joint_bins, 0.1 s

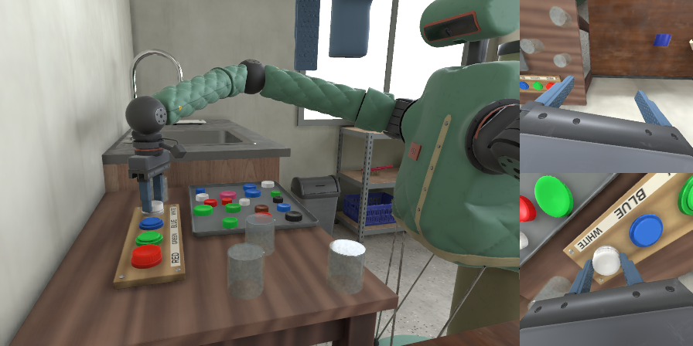R joints 107 21 -110 89 -74 77 -103, 829 19 41, 0 0 -100, 23 97 0, 47. L joints 135 78 -102 112 112 -116 38, 559 522 334, 0 0 -100, 0 100 0, 110. Torso joints 469. Camera 622 776 301, -7 -97 -24, -100 6 1

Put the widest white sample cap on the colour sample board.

128 128 128 128 128 128 128 96 128 128 128 128 128 128 128 255 128
